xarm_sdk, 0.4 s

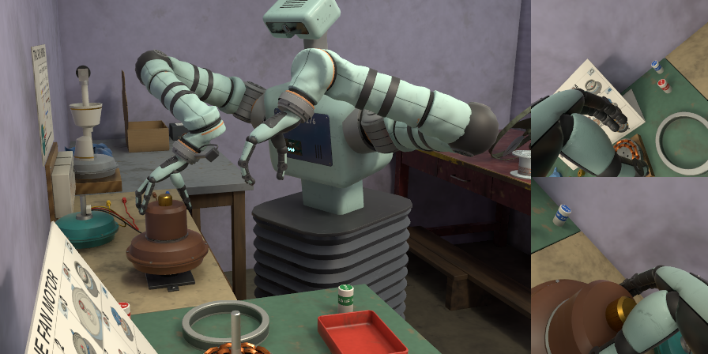R 498 -43 161, 0 0 -100, 89 -45 0, 81, tips 16 -12 103, 19 88 105, 4 89 104. L 497 274 289, 0 0 -100, -97 26 0, 46, tips 13 -10 105, 20 -68 105, 5 -69 105. Base. Camera 1165 979 527, -67 -70 -24, -72 69 0
right.set_servo_cartesian([497.8, -42.9, 161.3, 180.0, -0.2, 63.2])
right.set_gripper_position(850)
right.move_thumb(15.8, -12.4, 102.6)
right.move_index(19.3, 88.4, 104.5)
right.move_middle(3.6, 88.8, 104.5)
left.set_servo_cartesian([496.9, 274.2, 288.6, -180.0, -0.1, -105.0])
left.set_gripper_position(490)
left.move_thumb(12.9, -9.7, 104.8)
left.move_index(20.0, -68.5, 105.5)
left.move_middle(5.2, -69.1, 105.3)
base.move(0.0, 0.0, 0.0)

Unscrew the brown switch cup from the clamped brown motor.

right.set_servo_cartesian([496.6, -45.8, 159.7, 179.9, -0.1, 111.6])
right.set_gripper_position(783)
right.move_thumb(11.2, -0.6, 105.2)
right.move_index(17.7, 79.3, 106.8)
right.move_middle(3.6, 87.6, 104.5)
left.set_servo_cartesian([497.0, 272.9, 289.1, -180.0, 0.1, -105.0])
left.set_gripper_position(493)
left.move_thumb(13.0, -8.9, 104.8)
left.move_index(20.0, -68.3, 105.5)
left.move_middle(5.2, -69.3, 105.3)
base.move(0.1, -0.2, 0.0)
